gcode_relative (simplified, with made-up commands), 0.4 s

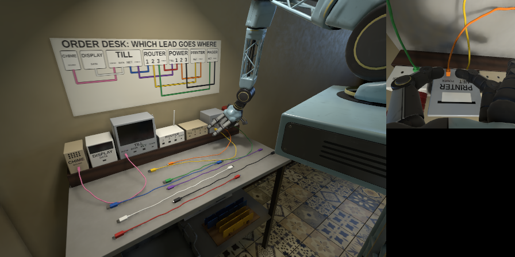R 698 -332 910, 47 -6 -88, 15 99 1, 23, tips 0 -26 159, 30 125 157, 0 20 160, -30 124 157. Base. Camera 67 530 1366, 68 -62 -40, -68 -73 -2

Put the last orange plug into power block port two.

G91 G1 X-19.1 Y70.1 Z18.4 A0.3 B-0.5 C11.8 S18.8
